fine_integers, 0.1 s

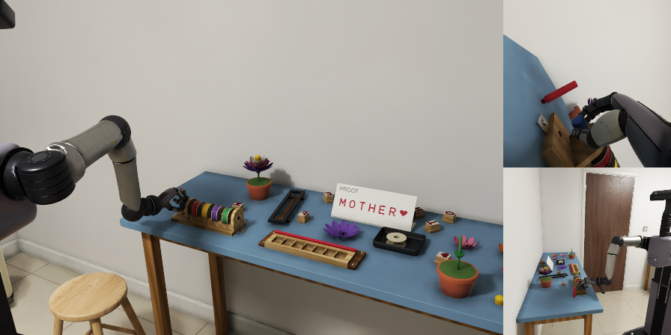R 614 -167 49, 62 -39 -69, 70 -14 70, 16, tips 13 24 104, 20 53 105, 6 53 105, -8 36 47. Base. Camera -695 -956 740, 87 35 -35, 36 -93 -5
61370,-16729,4930,19010,13915,3725,1613,1332,2395,10436,2034,5272,10482,559,5264,10502,-846,3596,4674,0,0,0

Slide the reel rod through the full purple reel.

61298,-17454,4854,19027,13919,3734,123,1569,4496,9726,1869,4312,10135,505,4205,10123,-844,3600,4666,-8,3,1
